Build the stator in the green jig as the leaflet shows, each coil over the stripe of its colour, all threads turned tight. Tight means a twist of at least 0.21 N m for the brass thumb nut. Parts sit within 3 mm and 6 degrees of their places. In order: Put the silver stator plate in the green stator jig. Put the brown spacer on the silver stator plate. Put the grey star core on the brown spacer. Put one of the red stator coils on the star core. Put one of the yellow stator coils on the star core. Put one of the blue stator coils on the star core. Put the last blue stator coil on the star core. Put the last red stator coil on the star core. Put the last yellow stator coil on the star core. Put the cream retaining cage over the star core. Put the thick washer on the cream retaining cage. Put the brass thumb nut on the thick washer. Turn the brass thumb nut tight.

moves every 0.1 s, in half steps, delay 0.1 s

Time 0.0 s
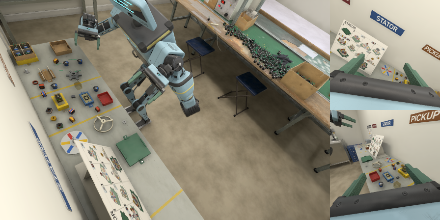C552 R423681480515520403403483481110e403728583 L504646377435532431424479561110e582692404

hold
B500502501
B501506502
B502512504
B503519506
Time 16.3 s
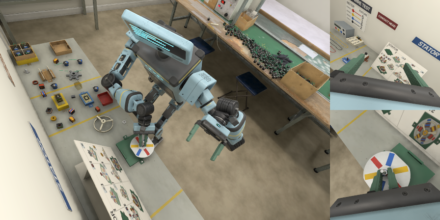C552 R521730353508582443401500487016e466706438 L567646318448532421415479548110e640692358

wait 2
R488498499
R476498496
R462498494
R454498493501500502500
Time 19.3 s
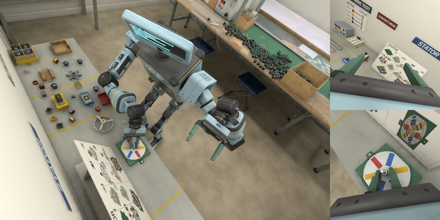C552 R509735351507582443401500487030e460708442 L567646318448532421415479548110e640692358

R500494500
R500484500
R500462500
R500438500
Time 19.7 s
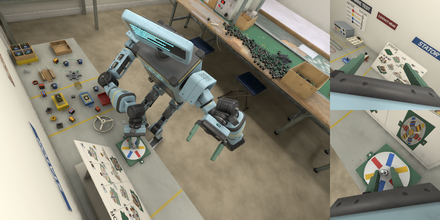C552 R509734351507582443401500487030e460708442 L567646318448532421415479548110e640692358

R490428516500504500500
R469434542499512498500
R450450562497520499500
R440466573498524501500
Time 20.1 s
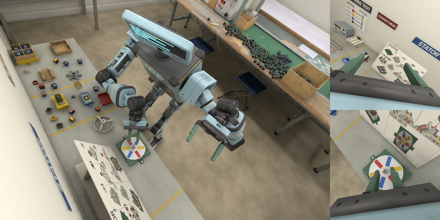C552 R506719355505582442400500491030e456702441 L567646318448532421415479548110e640692358

R435478576498526501500
R428488572498526501500
R420492568500526500500e441498553
R412494561500526500500e437486557
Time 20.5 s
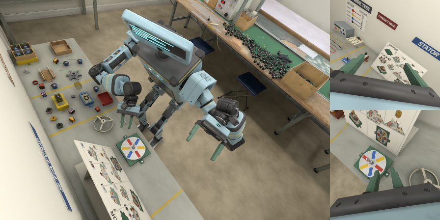C552 R492713371494580441400500510030e445703451 L567646318448532421415479548110e639692358

R410496553500524500500e444486558
R408498549502524499500
R406498545502524499500
R405498542502522499500
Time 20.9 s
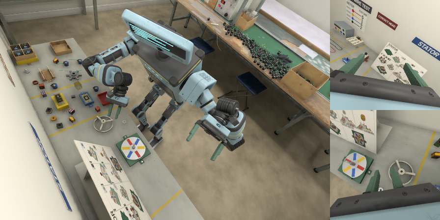C552 R473712384483580443404500528030e432701464 L567646318448532421415479548110e639692358

R404498540503520501500
R403498538501522502500
R404500535500522500500
R404500535502520499500
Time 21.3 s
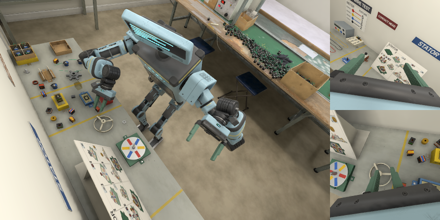C552 R452711393474580447410500544030e425701478 L567646318448532421415479548110e639692358

R403500534502520499500
R400500533500520500500
R403502534500520500500
R404504535502522499500
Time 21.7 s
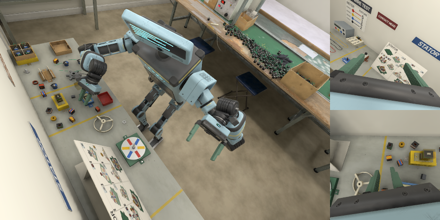C552 R430711401467581452418500557030e420700491 L567646318448532421415479548110e639692358

R405506537502522499503
R403506538500522500500
R404508540500524500500
R406510541500524500500
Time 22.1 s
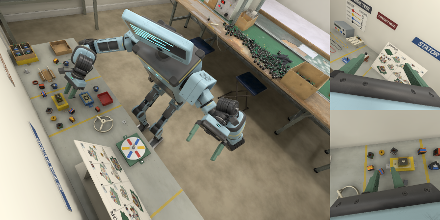C552 R408713410460582458429501570033e418699502 L567646318448532421415479548110e639692358

R406514544501524502503
R408516544503524501500
R409516546500526500504e496490529
R410518548500526500500
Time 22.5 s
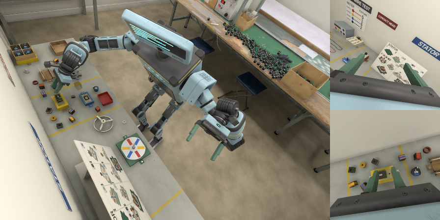C552 R388716419453582467443500582036e417698509 L567646318448532421415479548110e639692358

R411520550500526500504
R413522551500528500500
R417524554500528500504
R420528554500528500500
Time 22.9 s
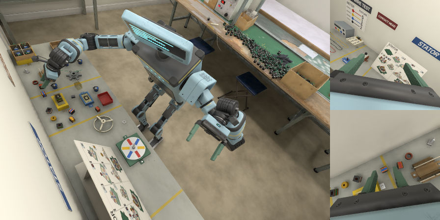C552 R368720431448582477461500592044e417697514 L567646318448532421415479548110e640692358

R427528551501526502504
R438526546501524502500
R451520537500518500500
R465516528500514500500
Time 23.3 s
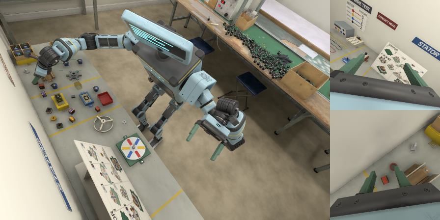C552 R352726442444582488480500598052e417697515 L567646318448532421415479548110e640692358

R477510518499510503500
R487506511
R494502505500502500503
hold
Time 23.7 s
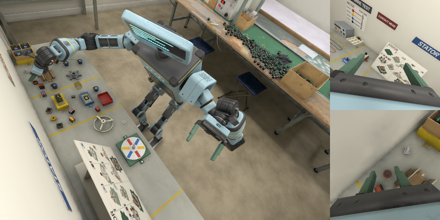C552 R346729447443582492487500599052e417698515 L567646318448532421415479548110e640692358

hold
hold
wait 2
R500510500500500500491
R502520499500500500484
